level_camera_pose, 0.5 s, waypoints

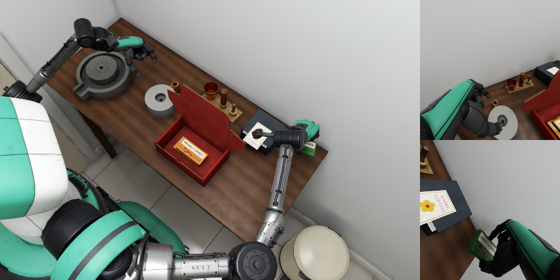R 302 929 442, 36 92 -14, 37 0 93, 30, tips 15 15 124, 16 76 125, 7 44 65, -10 41 58, -21 39 53. L -212 840 682, 33 91 -27, -63 0 -77, 39, tips 15 -9 125, 15 -84 126, 6 -43 74, -10 -40 66, -21 -39 59. Base. Camera 1882, 0 90 44, 100 0 0
R575732361536592486537500593030t500500500i500500500m500500500r500500500l500500500 L447710420533591473437500423039t500500500i500500500m500500500r500500500l500500500 B500500500

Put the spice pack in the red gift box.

R557718346537593493512503599015t501518497i502482497m500501498l500502498 L447710420532591473437499423040m500500499 B500500499
